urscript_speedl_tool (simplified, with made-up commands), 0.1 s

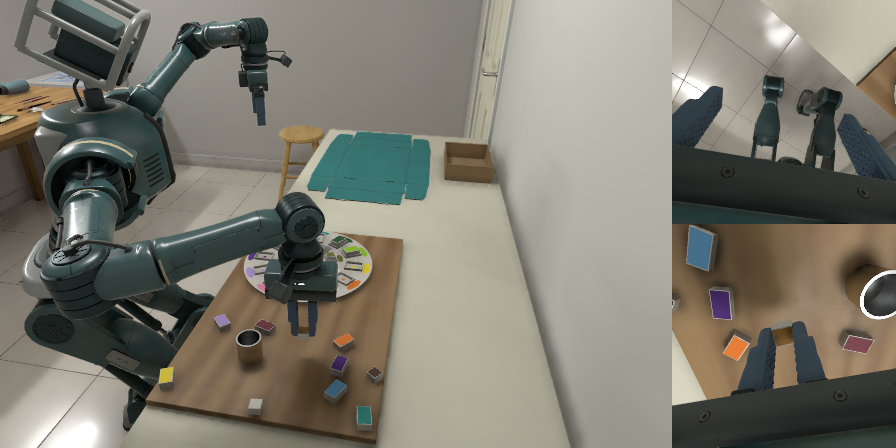R -51 534 607, 0 100 0, -100 0 7, 18. L -205 356 1249, 0 100 0, 24 0 -97, 110. Base. Camera 607, 0 48 87, 100 -1 0

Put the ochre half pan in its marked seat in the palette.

right: speedl(in_tool([-0.228, 0.074, -0.007, -0.08, -0.04, 0.49]), a=5)
right: rq_move(222)
left: speedl(in_tool([0.000, 0.000, 0.000, 0.00, 0.00, 0.00]), a=5)
left: rq_move(0)
set_base([0.000, 0.000, 0.00])
